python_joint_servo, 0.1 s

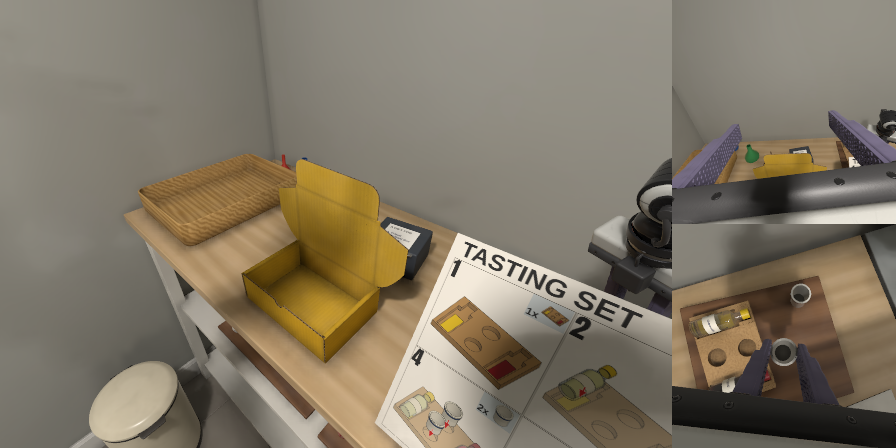R joints 115 63 -120 101 -102 86 105, 487 -450 107, 14 -35 -93, -93 -37 0, 37. L joints 100 36 -22 109 -102 96 32, 453 138 592, 78 -57 -27, -59 -81 3, 128. Torso joints 391. Base. Camera 158 1 499, 83 1 -56, 1 -100 0
right.servo_j([2.003, 1.102, -2.090, 1.766, -1.786, 1.507, 1.838])
right.gripper.move(0.037)
left.servo_j([1.737, 0.636, -0.380, 1.904, -1.789, 1.683, 0.560])
left.gripper.move(0.128)
torso.move(0.391)
base.move(0.000, 0.000, 0.000)

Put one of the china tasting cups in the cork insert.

right.servo_j([1.971, 1.058, -2.068, 1.725, -1.826, 1.386, 1.590])
right.gripper.move(0.034)
left.servo_j([1.739, 0.635, -0.380, 1.902, -1.788, 1.683, 0.559])
